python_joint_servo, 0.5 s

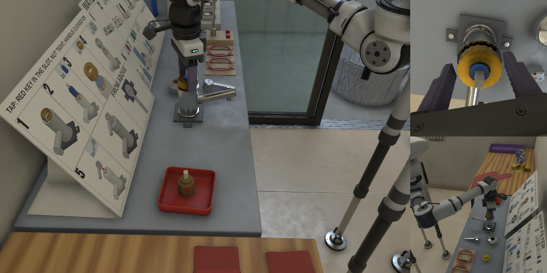R joints 33 103 -81 104 -75 96 31, 693 168 111, 0 0 -100, 66 -75 0, 60. Torso joints 547. Camera 383 856 575, 27 -70 -66, -93 -36 1
arm.servo_j([0.577, 1.790, -1.414, 1.808, -1.316, 1.670, 0.533])
arm.gripper.move(0.060)
torso.move(0.547)

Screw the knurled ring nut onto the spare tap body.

arm.servo_j([0.568, 1.739, -1.378, 1.811, -1.360, 1.719, -0.576])
